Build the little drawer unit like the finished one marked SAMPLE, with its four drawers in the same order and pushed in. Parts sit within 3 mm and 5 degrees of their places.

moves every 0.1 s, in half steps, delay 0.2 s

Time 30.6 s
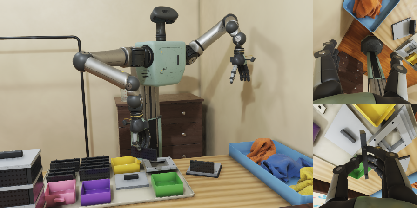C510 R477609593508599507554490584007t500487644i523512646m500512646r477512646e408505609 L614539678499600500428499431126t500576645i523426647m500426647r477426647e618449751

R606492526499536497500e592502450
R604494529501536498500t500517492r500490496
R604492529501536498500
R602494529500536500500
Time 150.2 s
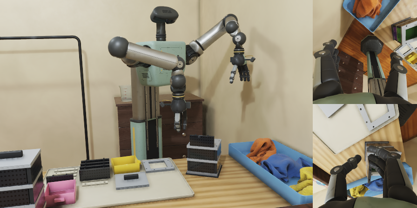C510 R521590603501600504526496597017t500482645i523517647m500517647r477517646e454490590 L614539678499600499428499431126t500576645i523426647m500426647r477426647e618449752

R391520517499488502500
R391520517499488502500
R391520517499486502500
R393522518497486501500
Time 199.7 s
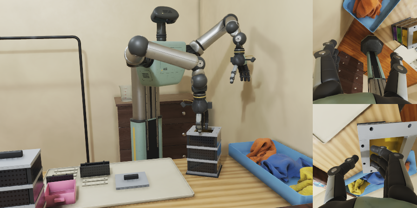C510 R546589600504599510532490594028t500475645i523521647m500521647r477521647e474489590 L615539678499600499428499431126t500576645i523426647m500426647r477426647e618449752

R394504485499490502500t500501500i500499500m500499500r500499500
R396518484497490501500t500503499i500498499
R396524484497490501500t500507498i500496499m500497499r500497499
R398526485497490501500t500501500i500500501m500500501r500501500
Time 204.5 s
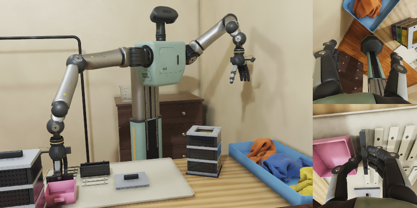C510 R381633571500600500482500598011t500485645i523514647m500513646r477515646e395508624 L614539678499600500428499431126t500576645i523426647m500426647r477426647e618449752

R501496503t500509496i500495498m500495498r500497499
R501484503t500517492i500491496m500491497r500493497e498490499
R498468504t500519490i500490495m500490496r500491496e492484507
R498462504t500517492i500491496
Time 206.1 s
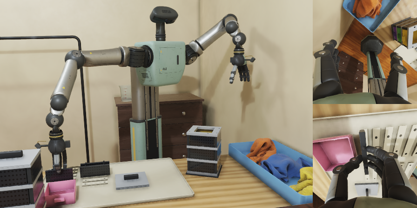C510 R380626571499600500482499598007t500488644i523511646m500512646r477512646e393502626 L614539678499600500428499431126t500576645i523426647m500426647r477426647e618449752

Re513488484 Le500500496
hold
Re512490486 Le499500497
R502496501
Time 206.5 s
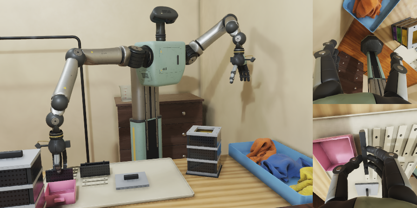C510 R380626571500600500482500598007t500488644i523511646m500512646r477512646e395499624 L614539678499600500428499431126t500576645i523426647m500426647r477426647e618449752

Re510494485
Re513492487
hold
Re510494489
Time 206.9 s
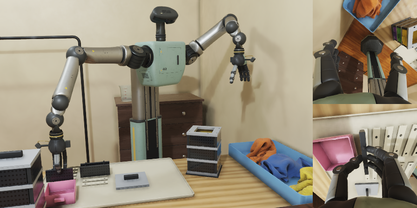C510 R381626571500600500482500598007t500488644i523511646m500512646r477512646e396497622 L614539678499600500428499431126t500576645i523426647m500426647r477426647e618449752

hold
Re514494485
hold
Re511496487
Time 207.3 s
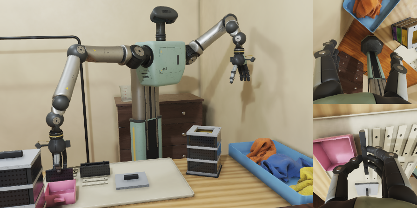C510 R380626571500600500482499598007t500488644i523511646m500512646r477512646e398495620 L614539678499600500428499431126t500576645i523426647m500426647r477426647e618449752

hold
Re511498487
Re513494487
hold
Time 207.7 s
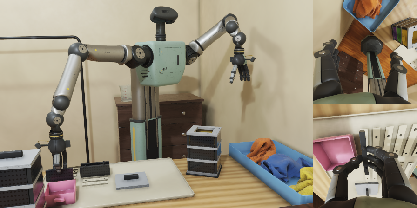C510 R380626571500600501482499598007t500488644i523511646m500512646r477512646e400494618 L614539678499600500428499431126t500576645i523426647m500426647r477426647e618449752

Re510498489
Re514498485
hold
R506486501e512488490
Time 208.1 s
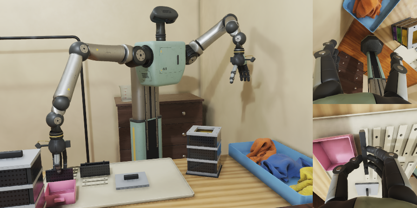C510 R381626571500600500482500598007t500488644i523511646m500512646r477512646e402492615 L614539678499600500428499431126t500576645i523426647m500426647r477426647e618449752

R514474503t500516493m500489496r500490496e510476494
R536464509
R564460514
R582458519500502500500
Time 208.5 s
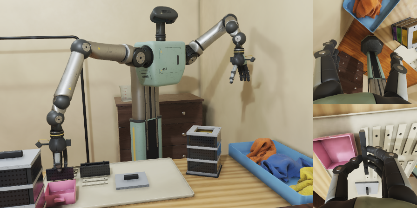C510 R382624571500600501482499598007t500488644i523511646m500512646r477512646e405489613 L614539678499600500428499431126t500576645i523426647m500426647r477426647e618449752

R594454518500506500500
R594454518502508501500
R597454520503510499500
R598456518501510498500
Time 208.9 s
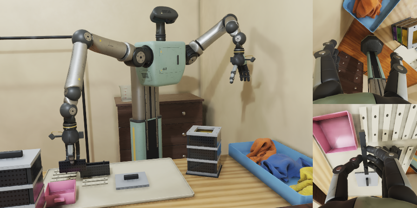C510 R398615574499600500484500599007t500487644i523511646m500512646r477512646e407477615 L614539678499600500428499431126t500576645i523426647m500426647r477426647e618449752

R597458520501510498500
R599462521503510499500
R600464519503510499500
R602466520500510500500
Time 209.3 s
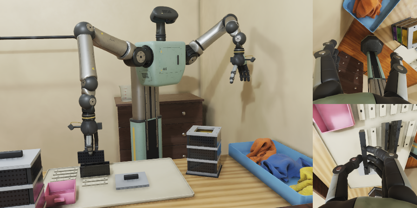C510 R420606577500600501491499600007t500487644i523511646m500512646r477512646e409469617 L614539678499600500428499431126t500576645i523426647m500426647r477426647e618449751

R602468520500510500500
R604468521503510499500
R602468520503512499500
R602466520501512498500t500515493m500490496
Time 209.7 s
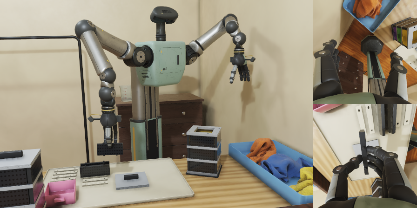C510 R442599581499600502499498600007t500487644i523511646m500512646r477512646e411467616 L614539678499600500428499431126t500576645i523426647m500426647r477426647e618449751

R597464520500510500500
R600460519500510500500e523534467
R598456518501510498500e540516464
R597450517501510498500e559482467
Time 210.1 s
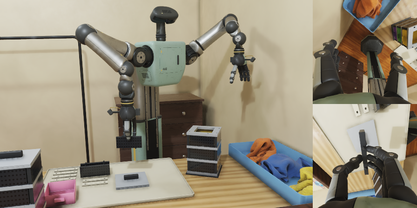C510 R463592585500600502507498600007t500487644i523511646m500512646r477512646e412474612 L614539678499600500428499431126t500576645i523426647m500426647r477426647e618449751

R596446519501510498500
R597444520501510498500
R596442519501510498500
R593446520501510498500
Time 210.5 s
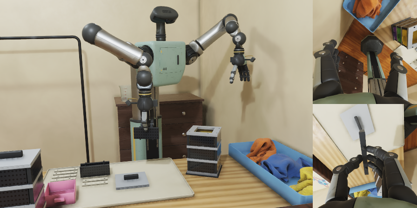C510 R481584588500600503514497599007t500487644i523511646m500512646r477512646e424471605 L614539677499600500428499431126t500576645i523426647m500426647r477426647e618449751

R596450519501510498500
R598462518501510498500
R603474518501512498500
R606488520502512496500
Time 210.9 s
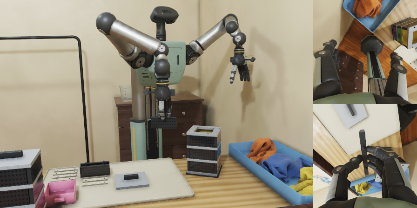C510 R502573591500600503522497598007t500487644i523511646m500512646r477512646e441460603 L614539678499600500428499431126t500576645i523426647m500426647r477426647e618449752

R606500521503510499500e596514483
R604508521503510499500e594526482
R600514519501510498500e596522492
R584516515499506497500e583520499
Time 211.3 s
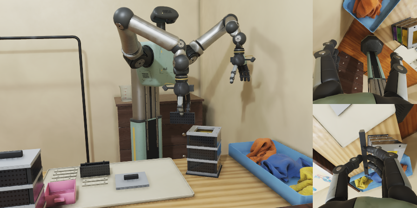C510 R525569595501600504530496595007t500487644i523511646m500512646r477512646e462458601 L614539678499600500428499431126t500576645i523426647m500426647r477426647e618449752

R564518514e558538491
R538522508e535546484
R514528503e519538485
R500520500
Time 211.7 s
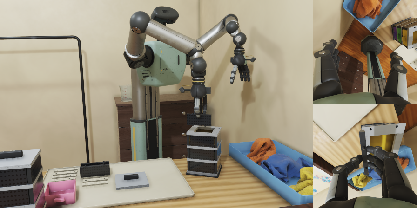C510 R547573599501600505535495593007t500487644i523511646m500512646r477512646e479463599 L615539678499600499428499431126t500576645i523426647m500426647r477426647e618449752

hold
hold
R498498504500502500500
hold
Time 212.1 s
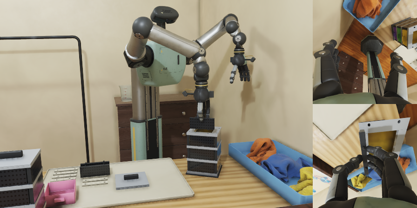C510 R549577599502600505535495593007t500487644i523511646m500512646r477512646e481468597 L614539678499600500428499431126t500576645i523426647m500426647r477426647e618449752

R499498502500500500500
R497498501
R497506501
R497516501e509518496
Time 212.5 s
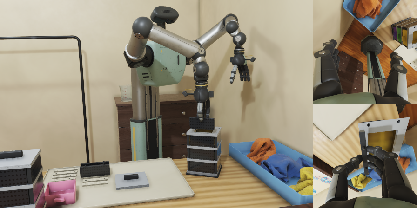C510 R549577599502600505536495593007t500487644i523511646m500512646r477512646e481468597 L615539678499600499428499431126t500576645i523426647m500426647r477426647e618449752

R499520502e510522494
R499516502e509518496
R498512499e508512497
R497512501e508512497
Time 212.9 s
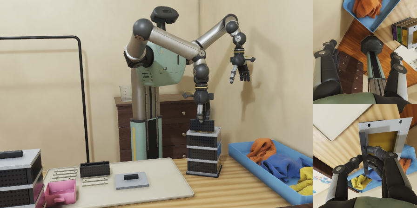C510 R549580599501600505536495593007t500487644i523511646m500512646r477512646e481471596 L614539678499600500428499431126t500576645i523426647m500426647r477426647e618449752

Re507510499
hold
R499500502
hold
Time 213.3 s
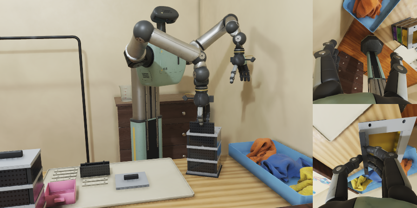C510 R549582599501600505536495593007t500487644i523511646m500511646r477512646e482472596 L615539678499600499428499431126t500576645i523426647m500426647r477426647e618449752

R499500502499500502500t500513495i500492497m500491497r500491496
Rt500505498i500497499m500496499r500496499
R499498502t500499500i500501500m500501500r500501500
hold
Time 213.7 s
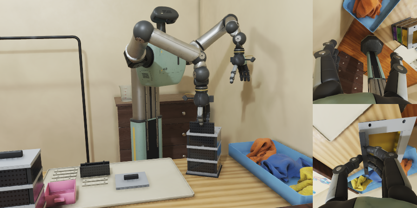C510 R549582599501600505536495593007t500487644i523511646m500512646r477512646e482472596 L614539678499600499428499431126t500576645i523426647m500426647r477426647e618449752

Ri500501500m500501500r500501500
Rt500499500i500501500m500501500r500501500
Rt500498500i500502500m500502500r500502500
Rt500493500i500507500m500507500r500506500
Rt500493500r500506500
R497498501t500495500m500505500
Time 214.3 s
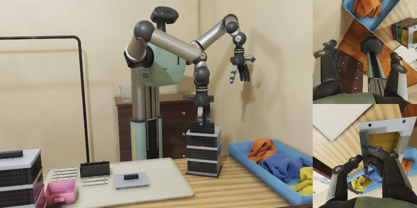C510 R549582599501600505536495593011t500485645i523514647m500514647r477514647e482472596 L615539678499600500428499431126t500576645i523426647m500426647r477426647e618449752

R495498502
hold
hold
hold
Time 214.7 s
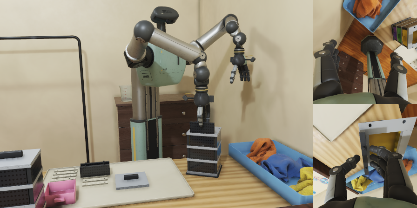C510 R548582599501600505536495593023t500479645i523520647m500520647r477520647e482472596 L615539678499600499428499431126t500576645i523426647m500426647r477426647e618449752

R499482502t500503500i500497500m500497500r500497500
R495466502t500503499i500498499m500498499r500499499
R476456504t500508498i500495499m500495499r500496499
R453454505t500500501i500499500m500499500r500500501
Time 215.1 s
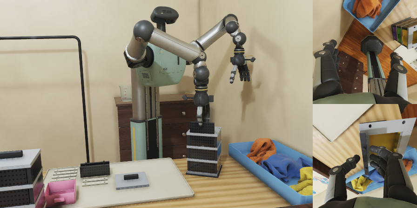C510 R548582599501600505536495593023t500479645i523520647m500520647r477520647e482472596 L615539678499600499428499431126t500576645i523426647m500426647r477426647e618449752

R428458506500496500500t500504499i500497500m500498500r500498500
R409468508500490500500t500498501i500500501m500501500r500500501
R400494508498488499500r500499500e411510496
R400520508498488499500i500501500
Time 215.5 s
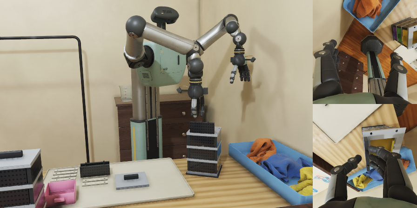C510 R539572599501600505535495594017t500483644i523517646m500517646r477518647e471466597 L615539678499600499428499431126t500576645i523426647m500426647r477426647e618449752

R401540506499488502500
R405546506499488502500
R406546509499488502500
R405544511499488502500
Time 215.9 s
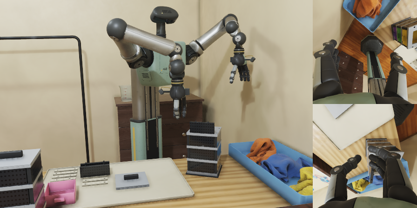C510 R518575601501600504526496596018t500482645i523517647m500517646r477517647e450470596 L614539678499600499428499431126t500576645i523426647m500426647r477426647e618449752

R403544510497488501500
R403546507497488501500e410552524
R403546507500488500500
R409544508499488502500
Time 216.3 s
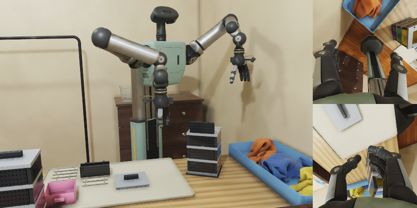C510 R498585602501600503517497598018t500482645i523517647m500517646r477517647e431480598 L614539678499600500428499431126t500576645i523426647m500426647r477426647e618449752

R427536508499490502500
R443526507499492502500
R454520506497494501500e452578543
R454520506497494501500e461554543
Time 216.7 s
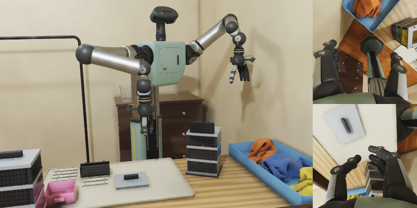C510 R479594604501600503508497600018t500482645i523517647m500517646r477517647e410499608 L614539678499600499428499431126t500576645i523426647m500426647r477426647e618449752

R436530508499492502500e452536556
R416538507499490502500e442536576
R402542509497490501500e439540595
R401542511497488501500e445540602
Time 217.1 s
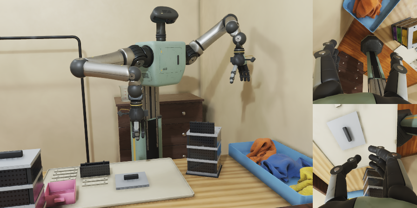C510 R470599604501600502504498600018t500482645i523517647m500517646r477517647e399513620 L614539678499600500428499431126t500576645i523426647m500426647r477426647e618449752

R401538511497488501500e456532601
R402536509497488501500
R402534509500488500500
R401530511500486500500e481526591
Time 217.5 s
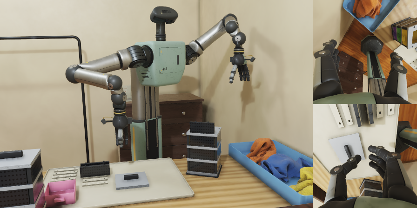C510 R446609606501600501495499600018t500482645i523517647m500517646r477517647e387522642 L614539678499600499428499431126t500576645i523426647m500426647r477426647e618449751

R399528510497488501500e489530589
R401528511497490501500e494526580
R417526510e498518557
R436524508500496500500e502514537
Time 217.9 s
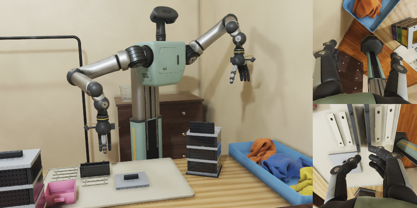C510 R424616607501600501486499599018t500482645i523517647m500517646r477517647e382527663 L614539678499600500428499431126t500576645i523426647m500426647r477426647e618449751

R462526505
R486528502
R497520501
hold
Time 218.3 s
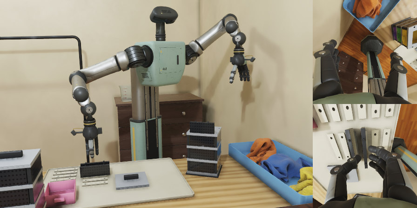C510 R410622609501600501482499598018t500482645i523517647m500517646r477517647e382531672 L614539678499600500428499431126t500576645i523426647m500426647r477426647e618449751

R500498504
hold
hold
hold
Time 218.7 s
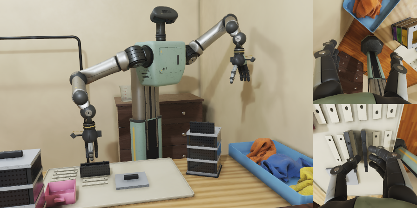C510 R410625608501600501482499598018t500482645i523517647m500517646r477517647e383532672 L614539678499600500428499431126t500576645i523426647m500426647r477426647e618449751

R502498501
hold
hold
R501498503
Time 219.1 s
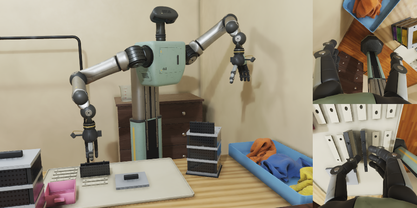C510 R410625609501600501482499598018t500482645i523517647m500517646r477517647e383532672 L614539678499600500428499431126t500576645i523426647m500426647r477426647e618449751

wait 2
R501514503499500502500
R499528502
R499534502
R499530502t500501500i500498500r500498500
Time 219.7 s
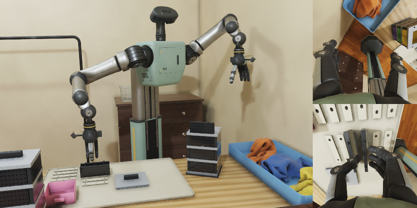C510 R410626609500600501482499598018t500482645i523517647m500517646r477517647e383532671 L614539678499600500428499431126t500576645i523426647m500426647r477426647e618449751

R501520503t500505500i500495500m500496500r500495500
Rr500495500
R501500503i500495500r500495500
Rt500504500i500496500m500496500r500496500
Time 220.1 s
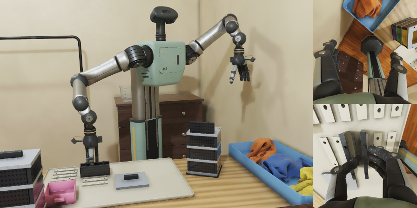C510 R410633608500600501482499598017t500483645i523516647m500517646r477516647e384535671 L614539678499600500428499431126t500576645i523426647m500426647r477426647e618449751

Rt500499500i500499500m500496501r500499500
hold
R501496503t500509496i500495498m500498499r500494498
R501484503t500518492i500491496m500495496r500490496
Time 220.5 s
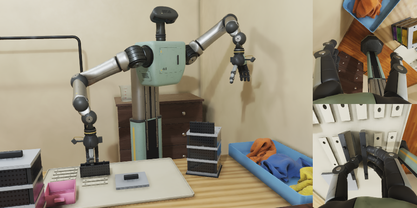C510 R410633608500600501482499598010t500485645i523512647m500513646r477512647e384535671 L614539678499600500428499431126t500576645i523426647m500426647r477426647e618449751

R499470502t500521491i500489496m500493496r500489496
R499464502t500518491i500490496
R500466504t500517492
R499478502r500489495
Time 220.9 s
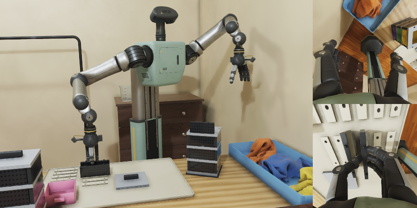C510 R410630608500600500482500598007t500487644i523511646m500512646r477511647e383533671 L614539678499600500428499431126t500576645i523426647m500426647r477426647e618449751

Rt500516493
hold
R501498503
Rr500490496
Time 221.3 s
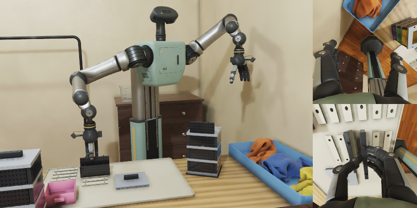C510 R410625608500600500482500598007t500487644i523512647m500512646r477511647e383532671 L614539678499600500428499431126t500576645i523426647m500426647r477426647e618449751

R504496502 L501500507 B500500499
R506496496 L504500511500498500500 B500500497
R512498495500498500500 L506498514 B500500494
R515498492500496500500 L506498519500496500500 B500500491
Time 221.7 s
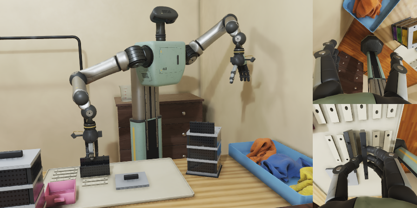C510 R410625608500600501483499598007t500487644i523512647m500512646r477511647e383532671 L614539678499600500428499431126t500576645i523426647m500426647r477426647e618449751

R519498489498494499500 L507500521500496500500 B500500489
R522498487498494499500 L507500526500494500500 B500500487
R525498486500494500500 L510498530500494500500 B500500486
R529498483500494500500 L513498533500494500500 B500500484
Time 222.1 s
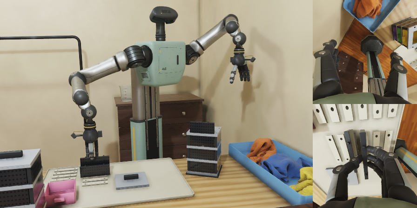C510 R410625608500600500482500598007t500487644i523512647m500512646r477511647e382532671 L614539678499600500428499431126t500576645i523426647m500426647r477426647e619450751

R532498480500492500500 L514500534500492500500 B500500482
R536496478500492500500 L513500536500492500500 B500500480
R536496478500492500500 L514498538500492500500 B500500479
R538498477500490500500 L514498543500490500500 B500500477
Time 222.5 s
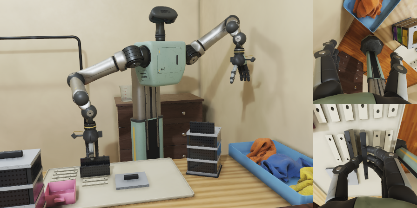C510 R410625608500600500482500598007t500487644i523512647m500512646r477511647e380533670 L615539678499600500428499430126t500576645i523426647m500426647r477426647e622451752

R540498478500490500500 L516498544500490500500 B500500477
R542496474498490499500 L516500544500492500500 B500500477
R541496476498490499500 L516500544500490500500e503508539 B500500477
R541498476500492500500 L516500544500490500500 B500500476
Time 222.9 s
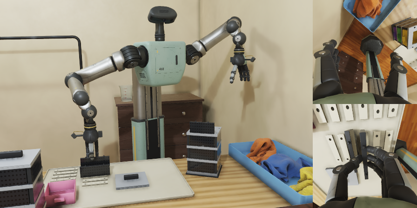C510 R410625608500600501482499598007t500487644i523512647m500512646r477511647e377533668 L615539678499600500429499430126t500576645i523426647m500426647r477426647e625453751

R542498474500492500500 L516498544500490500500 B500500476
R539498475500490500500 L514500543500492500500 B500500477
R538496477498490499500 L515500541500492500500 B500500478
R538496477498492499500 L516500539500492500500 B500500479
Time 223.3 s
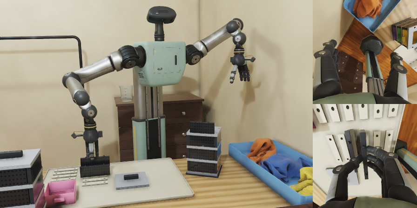C510 R411625608500600500482500598007t500487644i523512647m500512646r477511647e374532666 L615539679499600499429499430126t500576645i523426647m500426647r477426647e628456751

R537498480501492498500 L515498537500492500500 B500500480
R532498480501492498500 L512498535500492500500 B500500481
R527498482500492500500 L511498532501492498500 B500500483
R525496486500494500500 L511500528501494498500 B500500485
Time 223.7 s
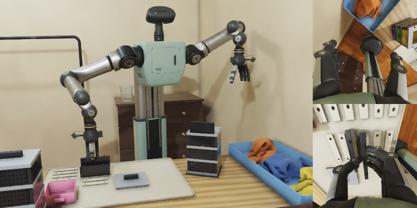C510 R411625608500600501482500598007t500487644i523512647m500512646r477511647e372530664 L615539679499600499428498430126t500576645i523426647m500426647r477426647e631461751

R522496487500496500500 L508500524500494500500 B500500487
R519498489498496499500 L507500521 B500500489
R515498492 L507498517500498500500 B500500492
R511498496500498500500 L504498513500498500500 B500500494
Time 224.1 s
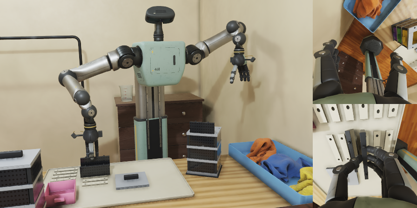C510 R411625608500600500482500598007t500487644i523512647m500512646r477511647e370529662 L615539679499600499429499430126t500576645i523426647m500426647r477426647e632462750

B500500496
R502498501t500515493 L500500504
hold
hold
